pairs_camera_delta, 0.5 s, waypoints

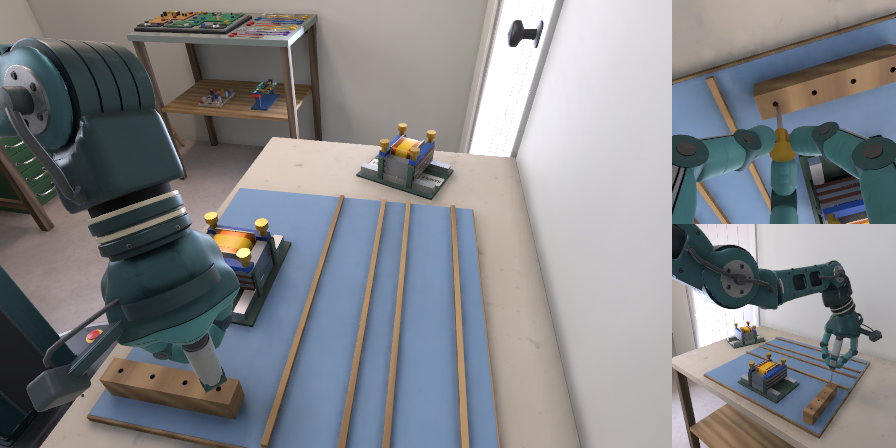R -130 122 377, -4 69 72, -55 -62 56, 12, tips 0 -15 151, 12 7 151, -12 7 151. Base. Camera 455, -3 -77 -64

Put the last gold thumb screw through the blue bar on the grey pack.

position x=-3 y=-80 z=-67 rotation rx=+0.1 ry=-0.1 rz=+0.1 grip=-11 thumb thumb_x=+0 thumb_y=+19 thumb_z=-11 index index_x=-24 index_y=-15 index_z=-18 middle middle_x=+24 middle_y=-15 middle_z=-18 | base forward=+0 left=+0 turn_left=+0.0
